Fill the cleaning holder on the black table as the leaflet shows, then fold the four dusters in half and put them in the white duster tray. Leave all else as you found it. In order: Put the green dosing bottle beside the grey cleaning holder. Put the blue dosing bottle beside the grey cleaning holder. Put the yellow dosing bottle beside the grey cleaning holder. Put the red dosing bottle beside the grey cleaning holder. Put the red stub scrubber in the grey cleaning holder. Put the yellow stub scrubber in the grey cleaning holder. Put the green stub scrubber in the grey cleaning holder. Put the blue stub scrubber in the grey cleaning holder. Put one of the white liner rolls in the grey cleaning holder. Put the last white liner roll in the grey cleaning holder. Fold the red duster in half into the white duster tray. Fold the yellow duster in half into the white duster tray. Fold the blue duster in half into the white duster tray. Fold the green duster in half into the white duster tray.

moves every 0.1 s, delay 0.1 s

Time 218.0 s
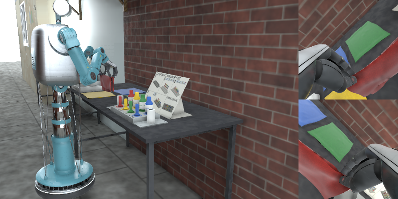C512 R424570796499600500586500551002t517540623i522557625m504557625e394562723 L398570839500600500414500449001t516458622i520442625m504444624e320562849

B499527500
B498534500
B498539500
R499500500500500499500 B498545500
B497550500
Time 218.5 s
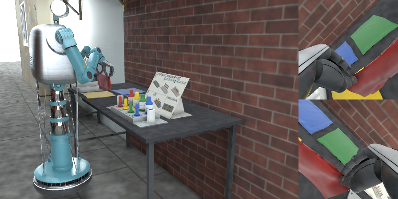C512 R414570812500600500586500551002t517540623i522557625m504557625e385562737 L388570854500600500414500449001t516458622i520442625m504444624e311562863

B497554500
B497558501
B497562501
R500500501 B496565500
B496567500
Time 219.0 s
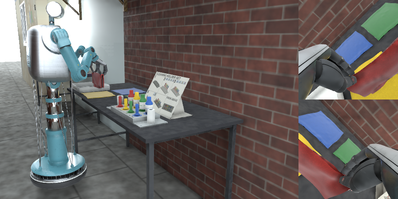C512 R396570839500600500586500552002t517540623i522558625m504557625e367562763 L370570882500600500414500449001t516458622i520442625m504444624e294562889

B496569500
B497570500
B497569500
B496569500
B496568500
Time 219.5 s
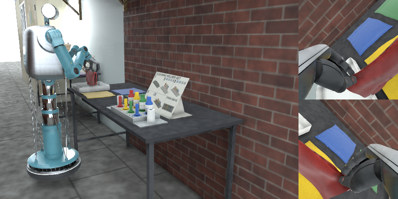C512 R374570872500600500586500552002t517540623i522558625m504557625e346562795 L348570915500600500414500449001t516458622i520442625m504444624e273562921

B496566501
B497563501
B497560500
B497556500
B497551500
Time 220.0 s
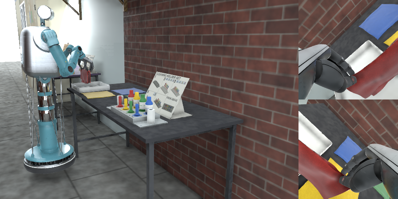C512 R354570902500600500586500552002t517540623i522558625m504557625e326562826 L328570945500600500414500449001t516458622i520442625m504444624e252562952

B498546500
L501500499 B498541500
B498535500
B498529500
B499523500
